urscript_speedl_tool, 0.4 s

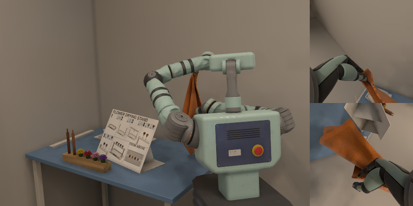R 266 455 1807, 45 28 85, -90 12 43, 9, tips 13 23 104, 13 53 105, 5 37 62. L 211 232 1816, -12 79 60, 35 60 -72, 0, tips 11 -35 106, 14 -48 107, 5 -38 52. Base. Camera 746, -1 21 98, 100 2 0

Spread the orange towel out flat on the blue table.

speedl(in_tool([0.001, 0.014, 0.001, 0.00, 0.00, 0.00]), a=5) # right
rq_move(255) # right
set_thumb([0.001, 0.010, 0.001]) # right
set_index([0.001, -0.013, 0.001]) # right
set_middle([0.000, 0.000, 0.000]) # right
speedl(in_tool([0.000, 0.000, 0.000, 0.00, 0.00, 0.00]), a=5) # left
rq_move(255) # left
set_thumb([0.000, 0.000, 0.000]) # left
set_index([0.000, 0.000, 0.000]) # left
set_middle([0.000, 0.000, 0.000]) # left
set_base([0.000, 0.000, 0.000])
